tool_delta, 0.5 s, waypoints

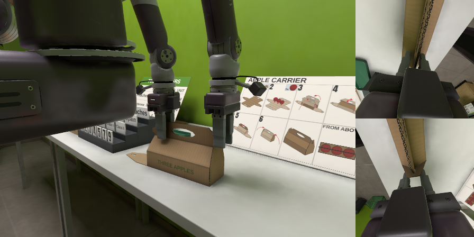R 112 164 532, 2 100 -1, 60 0 80, 30. L -39 175 647, 2 100 -1, -61 1 -79, 26. Base. Camera 277, 0 20 98, 100 1 0

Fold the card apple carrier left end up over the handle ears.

R500500500 L457500495500498500532 B500500500
